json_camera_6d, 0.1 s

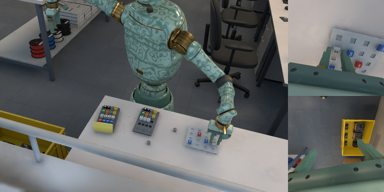R -525 -413 1608, -7 76 65, -5 64 -76, 110. L 360 230 1377, -9 75 65, -96 -25 15, 27. Base. Camera 1817, 7 -76 -65
{"right": {"position": [-0.525, -0.413, 1.608], "rotation": [0.996, 0.084, 0.006, -0.050, 0.644, -0.763], "gripper": 0.110}, "left": {"position": [0.360, 0.230, 1.377], "rotation": [-0.279, 0.607, -0.744, -0.956, -0.251, 0.154], "gripper": 0.027}, "base": [0.000, 0.000, 0.000]}

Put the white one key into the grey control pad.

{"right": {"position": [-0.525, -0.413, 1.608], "rotation": [0.996, 0.084, 0.005, -0.050, 0.644, -0.763], "gripper": 0.110}, "left": {"position": [0.360, 0.236, 1.383], "rotation": [-0.279, 0.606, -0.745, -0.956, -0.250, 0.154], "gripper": 0.027}, "base": [0.000, 0.000, 0.000]}
